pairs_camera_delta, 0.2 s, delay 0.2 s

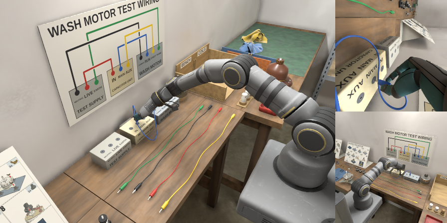R -131 26 1059, -58 33 75, -57 50 -66, 3, tips 15 27 104, 13 48 106, 6 37 56. Base. Camera 742, 0 -80 -60

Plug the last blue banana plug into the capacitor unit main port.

position x=+0 y=+0 z=+0 grip=+5 thumb thumb_x=+0 thumb_y=-3 thumb_z=+0 index index_x=+0 index_y=+3 index_z=+0 middle middle_x=+0 middle_y=+0 middle_z=+0 | base forward=+0 left=+0 turn_left=+0.0
